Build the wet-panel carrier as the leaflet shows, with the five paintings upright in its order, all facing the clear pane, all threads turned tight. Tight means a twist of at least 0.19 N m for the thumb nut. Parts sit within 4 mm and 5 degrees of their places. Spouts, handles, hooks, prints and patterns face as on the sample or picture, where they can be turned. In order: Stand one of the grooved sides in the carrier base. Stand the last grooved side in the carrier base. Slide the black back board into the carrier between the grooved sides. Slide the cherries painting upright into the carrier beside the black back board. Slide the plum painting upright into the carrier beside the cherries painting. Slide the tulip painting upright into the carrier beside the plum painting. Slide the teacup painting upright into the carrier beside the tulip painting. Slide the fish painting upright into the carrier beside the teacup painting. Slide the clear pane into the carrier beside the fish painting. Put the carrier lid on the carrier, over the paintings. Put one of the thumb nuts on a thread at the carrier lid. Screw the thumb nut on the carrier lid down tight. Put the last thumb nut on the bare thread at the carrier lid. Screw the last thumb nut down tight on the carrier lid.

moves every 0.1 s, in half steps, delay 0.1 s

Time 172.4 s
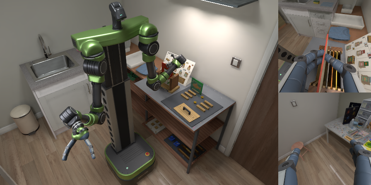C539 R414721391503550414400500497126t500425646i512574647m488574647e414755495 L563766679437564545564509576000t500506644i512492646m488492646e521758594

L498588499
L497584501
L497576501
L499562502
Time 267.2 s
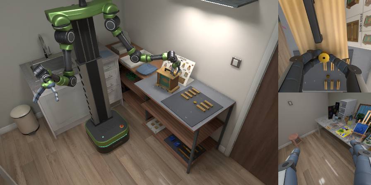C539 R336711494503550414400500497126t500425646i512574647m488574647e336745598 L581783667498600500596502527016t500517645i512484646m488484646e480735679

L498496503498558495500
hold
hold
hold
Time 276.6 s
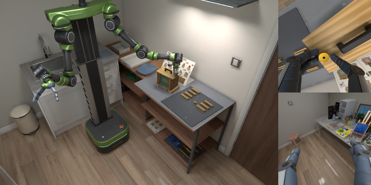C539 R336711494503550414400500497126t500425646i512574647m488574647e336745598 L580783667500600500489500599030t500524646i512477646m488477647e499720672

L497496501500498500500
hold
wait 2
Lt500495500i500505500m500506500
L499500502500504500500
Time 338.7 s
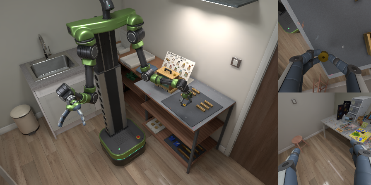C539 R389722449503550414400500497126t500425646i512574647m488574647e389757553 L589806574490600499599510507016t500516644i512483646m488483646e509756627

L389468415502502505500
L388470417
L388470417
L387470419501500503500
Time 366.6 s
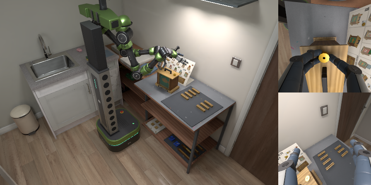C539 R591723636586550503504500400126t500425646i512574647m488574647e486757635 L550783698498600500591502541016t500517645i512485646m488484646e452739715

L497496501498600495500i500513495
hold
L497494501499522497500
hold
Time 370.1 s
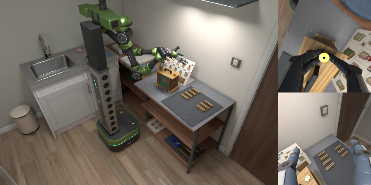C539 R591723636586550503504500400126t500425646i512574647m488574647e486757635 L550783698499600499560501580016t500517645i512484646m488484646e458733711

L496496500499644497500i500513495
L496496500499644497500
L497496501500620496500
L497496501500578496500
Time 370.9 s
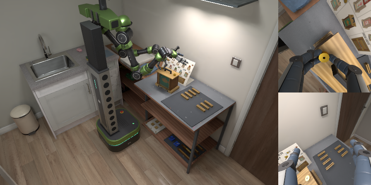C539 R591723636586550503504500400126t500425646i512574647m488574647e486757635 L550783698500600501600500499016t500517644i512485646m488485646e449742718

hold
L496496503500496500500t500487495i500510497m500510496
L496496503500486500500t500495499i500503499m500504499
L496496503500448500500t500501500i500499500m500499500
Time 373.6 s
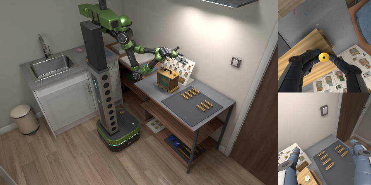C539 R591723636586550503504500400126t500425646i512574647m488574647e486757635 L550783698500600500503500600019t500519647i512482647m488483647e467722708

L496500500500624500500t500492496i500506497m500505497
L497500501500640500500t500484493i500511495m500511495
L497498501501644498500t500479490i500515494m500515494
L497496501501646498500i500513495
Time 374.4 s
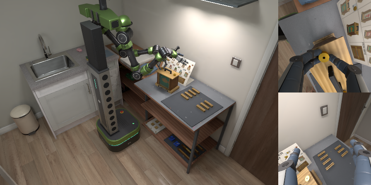C539 R591723636586550503504500400126t500425646i512574647m488574647e486757635 L550783698499600501600501509016t500517645i512484646m488484646e450741717

L497496501499524497500
hold
hold
hold
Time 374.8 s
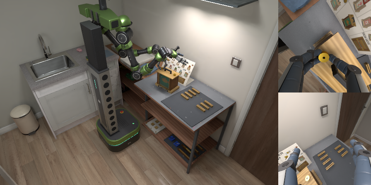C539 R591723636586550503504500400126t500425646i512574647m488574647e486757635 L550783698500600500600500498016t500517645i512484646m488484646e449742718

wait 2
L497496501500496500500t500486494i500511496m500510496
L496496503500486500500t500495498i500504499m500504499
L496496503500448500500t500501500i500499500m500499500
L496496503500406500500t500502500i500498500m500498500
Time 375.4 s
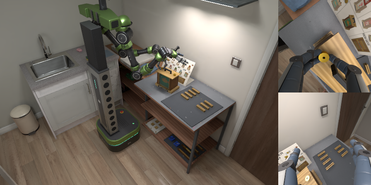C539 R591723636586550503504500400126t500425646i512574647m488574647e486757635 L550783698500600500600500507018t500518645i512483647m488483647e450741718

L496498503500374500500t500503500i500497500m500497500
L497498501501360498500t500503500i500495500m500496500
L497498501501356498500t500504500i500494500m500496500
L497496501502354497500t500504500i500496500
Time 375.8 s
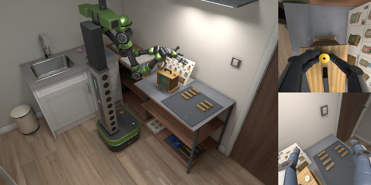C539 R591723636586550503504500400126t500425646i512574647m488574647e486757635 L550783698499600499570501571026t500522645i512479647m488479647e456735712

L497496501503354499500t500502500m500498500
L497496501503362499500
L496496503503400499500
L495496504503442499500
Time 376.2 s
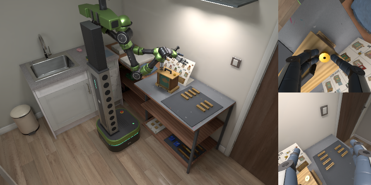C539 R591723636586550503504500400126t500425646i512574647m488574647e486757635 L550783698500600500503500600030t500524645i512477647m488477647e467722708

hold
hold
hold
hold
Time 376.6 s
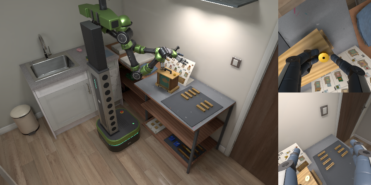C539 R591723636586550503504500400126t500425646i512574647m488574647e486757635 L550783699500600500492500600030t500524645i512477647m488477647e469720708

L498498499500502500500t500496500i500505500m500505500
hold
L497498501500506500500t500496500i500505500m500505500
L497498501500516500500t500496500i500505500m500505500
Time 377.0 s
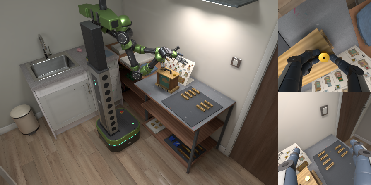C539 R591723636586550503504500400126t500425646i512574647m488574647e486757635 L550783698500600500494500600022t500521645i512481647m488481647e469719707

L497498501498554499500t500496500i500505500m500505500
L497498501498594499500t500501500i500501500m500501500
L496498500500624500500t500493498i500505498m500505498
L497498501501638498500t500486494i500511496m500510496
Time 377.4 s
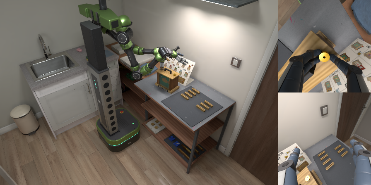C539 R591723636586550503504500400126t500425646i512574647m488574647e486757635 L550783698499600499534501594020t500520645i512483647m488483647e462728709

L497498501501644498500t500480491i500515494m500514494
L497498501501644498500i500513495
L497496501501646498500t500482493i500514495m500514495
L497496501499638497500
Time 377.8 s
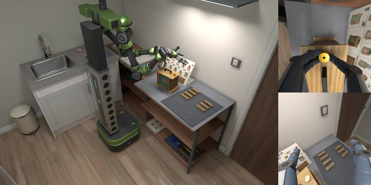C539 R591723636586550503504500400126t500425646i512574647m488574647e486757635 L550783698498600500591502542016t500518644i512484646m488485646e452739715

L497496501500600496500
hold
L499496502499522497500
hold
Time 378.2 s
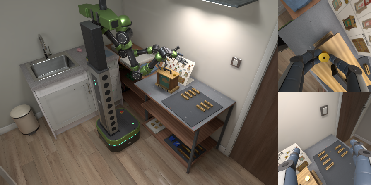C539 R591723636586550503504500400126t500425646i512574647m488574647e486757635 L550783698500600501600500500016t500518644i512484646m488484646e449742718

hold
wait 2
L496496503500496500500t500491497i500508498m500507498
L496496503500486500500t500501500i500501500m500501500
L496496503500448500500t500501500i500499500m500499500
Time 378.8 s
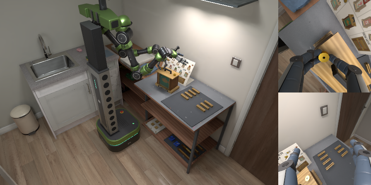C539 R591723636586550503504500400126t500425646i512574647m488574647e486757635 L550783698500600501600500499017t500518645i512484647m488484647e450742718

L496498503500406500500t500502500i500497500m500498500
L497498501500374500500t500503500i500496500m500497500
L497498501501360498500t500503500i500495500m500497500
L497498501502356497500t500503500
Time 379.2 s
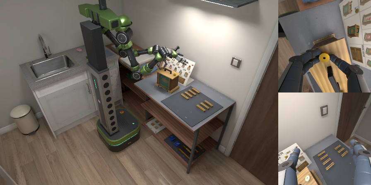C539 R591723636586550503504500400126t500425646i512574647m488574647e486757635 L550783698498600500588502547024t500522645i512481647m488481647e454738714

L497496501502354497500i500497500m500497500
L499496502502354497500t500501500
L496496503503360499500
L496496503503398499500
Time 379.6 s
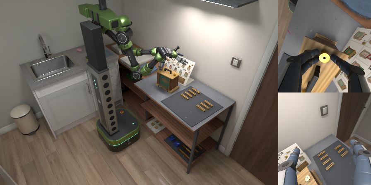C539 R591723636586550503504500400126t500425646i512574647m488574647e486757635 L550783698500600499537501593029t500524645i512477647m488478647e461729710

L495496504
hold
hold
L496496500500498500500
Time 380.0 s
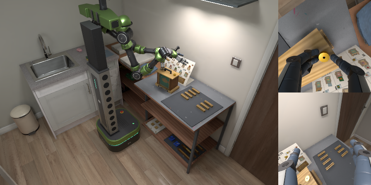C539 R591723636586550503504500400126t500425646i512574647m488574647e486757635 L550783699500600500493500600029t500524645i512477647m488477647e468720708

hold
hold
hold
L497498501
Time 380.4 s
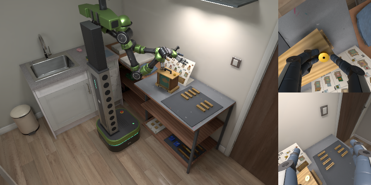C539 R591723636586550503504500400126t500425646i512574647m488574647e486757635 L550783698500600500493500600029t500524645i512477647m488477647e469719707

Lt500497501i500505500m500505500
L497498501500502500500t500496501i500506500m500506500
Lt500495500m500506499
L497498501500506500500t500494500i500506500m500506500
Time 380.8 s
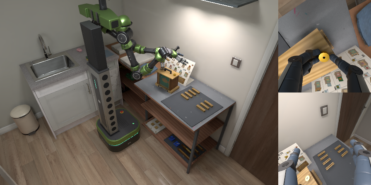C539 R591723636586550503504500400126t500425646i512574647m488574647e486757635 L550783698500600500493500600021t500520646i512482647m488482647e469719707

L497498501500516500500t500494500i500501500m500506500
L497498501500554500500t500496499i500503499m500503499
L497500501498594499500t500490495i500509496m500507496
L496500500500624500500t500485493i500513495m500511495
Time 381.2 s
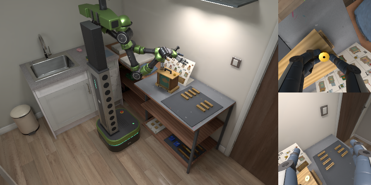C539 R591723636586550503504500400126t500425646i512574647m488574647e486757635 L550783698500600500517500599018t500518646i512483647m488484647e465725708

L497498501500638500500t500483493i500514495m500512495
L497496501501642498500t500482492i500514494m500513495
L497496501501644498500i500515495
L496496500499644497500i500515494m500514495
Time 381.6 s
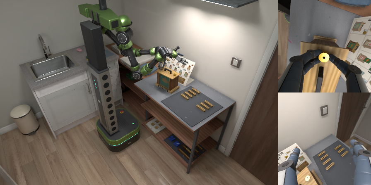C539 R591723636586550503504500400126t500425646i512574647m488574647e486757635 L550783698499600500581501559016t500517645i512484646m488485646e454737713

L497496501499638497500
L497496501499600497500
L497496501499558497500
hold
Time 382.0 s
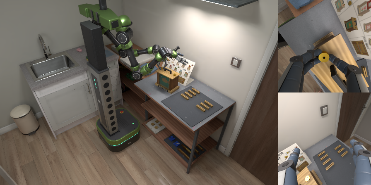C539 R591723636586550503504500400126t500425646i512574647m488574647e486757635 L550783698499600501600501502016t500517645i512484646m488485646e450742718

hold
Lt500485493i500512495m500511495
Lt500488495i500510496m500509496
L497496501500498500500t500494498i500505498m500505498
L497496501500494500500t500500501i500501500m500501500
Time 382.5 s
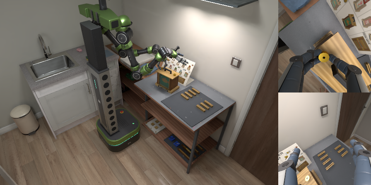C539 R591723636586550503504500400126t500425646i512574647m488574647e486757635 L550783698500600500600501498016t500517645i512484646m488484646e450742718

L496496503500468500500t500501500i500499500m500499500
L496496503500426500500t500502500i500498500m500498500
L496498503500388500500t500503500i500497500m500497500
L497498501501366498500t500505500i500494500m500495500
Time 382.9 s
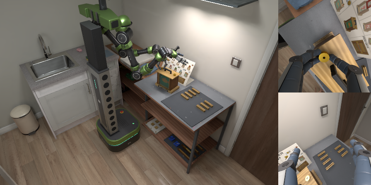C539 R591723636586550503504500400126t500425646i512574647m488574647e486757635 L550783698499600500599501513020t500520645i512482647m488482647e450741717

L497498501502358497500t500505500m500495500
L497496501502354497500i500497500
L497496501504354497500t500501500
L497496501503354499500t500499500
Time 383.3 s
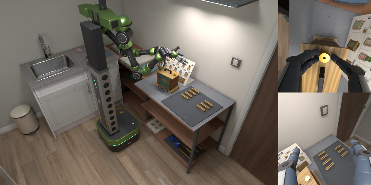C539 R591723636586550503504500400126t500425646i512574647m488574647e486757635 L550783698499600499555501584031t500525645i512477647m488477647e460731710

L496496503503378499500
L495496504503422499500
L495496504
hold
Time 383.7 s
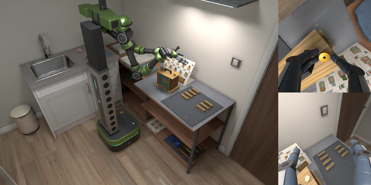C539 R591723636586550503504500400126t500425646i512574647m488574647e486757635 L550783698500600500496500600030t500524645i512477647m488477647e468720708

L497496501500496500500
hold
hold
hold
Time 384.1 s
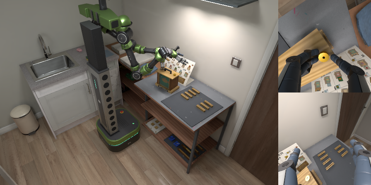C539 R591723636586550503504500400126t500425646i512574647m488574647e486757635 L550783699500600501493499600030t500524645i512477647m488477647e469719707

Lt500496500i500505500m500504500
L496498500500502500500t500495500m500505500
L496498500500506500500t500495500i500505500m500505500
L496500500500518500500t500495500i500505500m500506500
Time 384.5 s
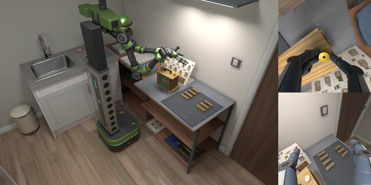C539 R591723636586550503504500400126t500425646i512574647m488574647e486757635 L550783698500600501493499600023t500520645i512481647m488479647e469719707

L497500501498554499500t500495500i500506500m500505500
L497500501498594499500t500501500i500501500m500505500
L497500501500624500500t500496498i500504498m500503499
L497498501500638500500t500488495i500509496m500507497
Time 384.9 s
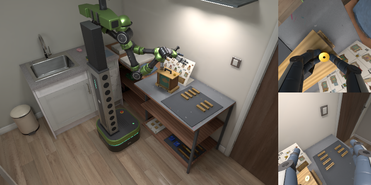C539 R591723636586550503504500400126t500425646i512574647m488574647e486757635 L550783698500600500516501599019t500519646i512483647m488484647e465725708

L497498501501644498500t500480492i500514495m500512495
L497498501501644498500t500479491i500514494m500513494
L497498501501646498500t500481492
L497496501499638497500i500514495m500513495
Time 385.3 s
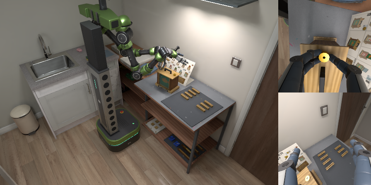C539 R591723636586550503504500400126t500425646i512574647m488574647e486757635 L550783698498600500581501559016t500517645i512484646m488485646e454737713

L497496501500600496500
L497496501498556495500
hold
L497496501498508499500t500484494i500512496m500511496
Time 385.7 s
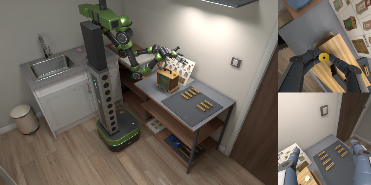C539 R591723636586550503504500400126t500425646i512574647m488574647e486757635 L550783698500600501600500500016t500517645i512484646m488485646e449742718

Lt500487495i500510497m500509497
hold
hold
L497496501500496500500t500493498i500505498m500505498
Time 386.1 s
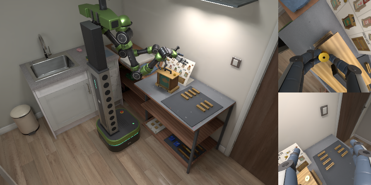C539 R591723636586550503504500400126t500425646i512574647m488574647e486757635 L550783698500600500600500498016t500517645i512484647m488484646e449742718

L496496503500486500500t500499500i500501500m500501500
L496498503500448500500t500501500i500499500m500499500
L496498503500406500500t500503500i500497500m500498500
L496498503500374500500t500503500i500496500m500496500
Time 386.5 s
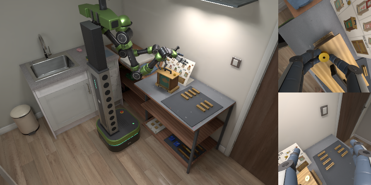C539 R591723636586550503504500400126t500425646i512574647m488574647e486757635 L550783698499600500599501513019t500519645i512483647m488483647e450741718

L497498501501360498500t500505500i500494500m500494500
L497498501502356497500t500504500m500495500
L498496499504354497500
L497496501503354499500t500501500i500499500
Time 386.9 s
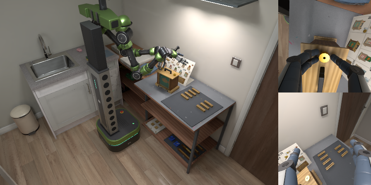C539 R591723636586550503504500400126t500425646i512574647m488574647e486757635 L550783698500600499555501584030t500524645i512477647m488477647e458733711

L496496503503362499500
L495496504503400499500
L495496504503442499500
hold
